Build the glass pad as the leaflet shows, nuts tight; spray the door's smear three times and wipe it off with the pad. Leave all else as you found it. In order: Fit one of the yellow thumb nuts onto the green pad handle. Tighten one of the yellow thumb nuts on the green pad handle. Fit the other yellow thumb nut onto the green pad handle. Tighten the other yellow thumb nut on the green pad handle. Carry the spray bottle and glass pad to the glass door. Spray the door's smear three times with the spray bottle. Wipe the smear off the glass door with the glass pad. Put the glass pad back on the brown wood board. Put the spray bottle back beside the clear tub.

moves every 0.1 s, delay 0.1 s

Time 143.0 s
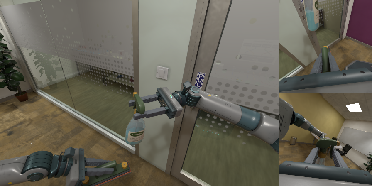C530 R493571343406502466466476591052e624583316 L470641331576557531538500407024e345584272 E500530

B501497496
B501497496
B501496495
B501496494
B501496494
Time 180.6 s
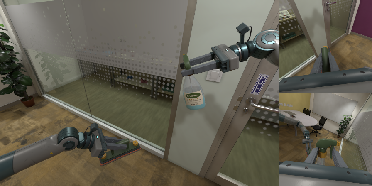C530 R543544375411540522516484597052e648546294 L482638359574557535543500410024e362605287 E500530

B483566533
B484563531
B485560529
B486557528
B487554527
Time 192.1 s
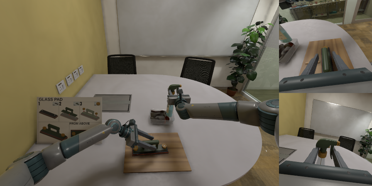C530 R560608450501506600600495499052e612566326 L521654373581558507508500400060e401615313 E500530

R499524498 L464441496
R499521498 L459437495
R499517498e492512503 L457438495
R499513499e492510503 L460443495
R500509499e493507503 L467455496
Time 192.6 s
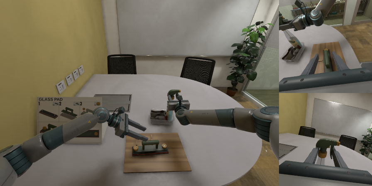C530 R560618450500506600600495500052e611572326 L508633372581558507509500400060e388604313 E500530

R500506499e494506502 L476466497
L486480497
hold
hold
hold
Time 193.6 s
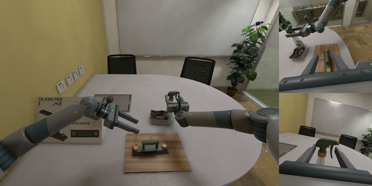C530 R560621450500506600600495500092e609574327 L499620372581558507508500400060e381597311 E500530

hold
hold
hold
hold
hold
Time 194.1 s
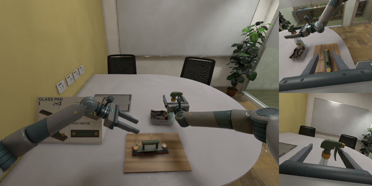C530 R560621450500506600600495500112e609574326 L499621372581558507508500400060e381597311 E500530

hold
R500498498
R500498495
R500498492
R500499485
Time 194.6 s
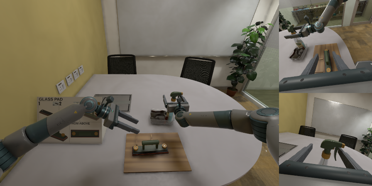C530 R560621450500506600600495500112e610574326 L499621372581558507508500400060e381597311 E500530

R501499479
R501499470
R500497462
R500494453e523495487
R499490447e524494486
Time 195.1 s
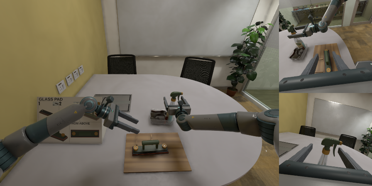C530 R561621441500507600600495500112e615573324 L499621372581558507508500400060e381597311 E500530

R500488445e526492484
R499487447e523493485
R500488457e518494488
R500490468e513496491
R500493480e507498495
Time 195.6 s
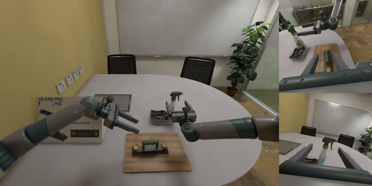C530 R560617422500507600600495500112e625570318 L499620372581558507508500400060e381597312 E500530

Re501500499
hold
hold
hold
R500499499
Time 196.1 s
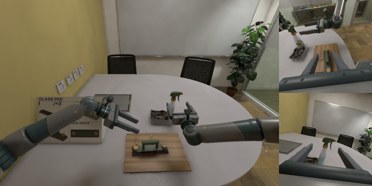C530 R560615417500506600600495500112e627569316 L499620372581558507508500400060e381597312 E500530

hold
hold
hold
hold
hold
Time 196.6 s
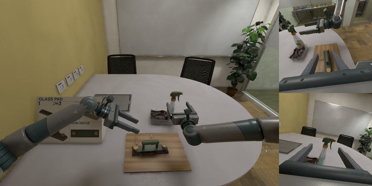C530 R560615417500506600600495500112e627569316 L499620372581558507508500400060e381597312 E500530

hold
hold
hold
hold
hold
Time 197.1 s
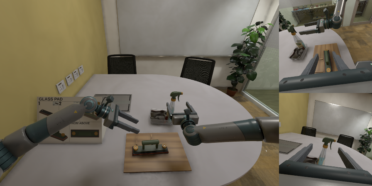C530 R560615417500506600600495500112e627569316 L499620372581558507508500400060e381597312 E500530

done
